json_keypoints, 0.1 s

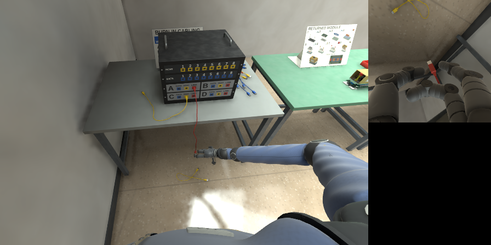R 745 -208 449, 49 55 -67, -36 83 42, 3, tips 0 -22 169, 15 30 178, -15 -25 119. Base. Head -7 49. Camera 133 -17 1563, 64 -8 -76, -13 -99 0
{"arm": {"points": [685.7, -274.1, 530.0, 748.8, -217.5, 444.3, 740.7, -198.7, 453.7], "thumb": [0.0, -22.4, 168.7], "index": [15.2, 30.4, 178.2], "middle": [-15.2, -25.1, 118.8]}, "base": [0.0, 0.0, 0.000], "head": [-0.126, 0.862]}

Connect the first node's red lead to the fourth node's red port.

{"arm": {"points": [688.8, -273.2, 529.4, 752.0, -216.8, 443.6, 744.1, -198.2, 452.9], "thumb": [0.0, -22.5, 168.7], "index": [15.2, 31.0, 178.2], "middle": [-15.2, -25.2, 118.7]}}
